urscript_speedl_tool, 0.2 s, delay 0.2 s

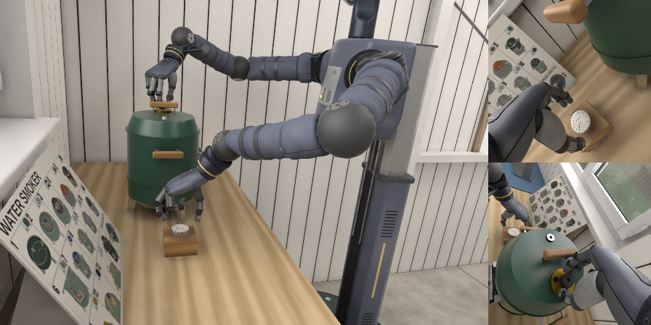R -231 174 1098, -1 100 -2, -44 -3 -90, 29, tips 15 25 124, 24 69 126, 6 69 125, -10 42 61, -22 40 57. L -124 407 819, 0 100 1, 100 0 1, 66, tips 15 -6 125, 23 -87 125, 6 -87 125, -10 -40 66, -22 -40 59. Base. Camera 1251, 3 30 95, 100 -8 0

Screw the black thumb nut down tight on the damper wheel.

speedl(in_tool([-0.001, -0.001, 0.000, -0.01, 0.03, -1.23]), a=5) # right
rq_move(178) # right
set_thumb([0.000, 0.000, 0.000]) # right
set_index([0.000, 0.000, 0.000]) # right
set_middle([0.000, 0.000, 0.000]) # right
set_ring([0.000, 0.000, 0.008]) # right
set_little([-0.002, -0.002, 0.007]) # right
speedl(in_tool([0.000, 0.000, 0.000, 0.00, 0.00, 0.00]), a=5) # left
rq_move(81) # left
set_thumb([0.000, 0.000, 0.000]) # left
set_index([0.000, 0.000, 0.000]) # left
set_middle([0.000, 0.000, 0.000]) # left
set_ring([0.000, 0.000, 0.000]) # left
set_little([0.000, 0.000, 0.000]) # left
set_base([0.000, 0.000, 0.00])
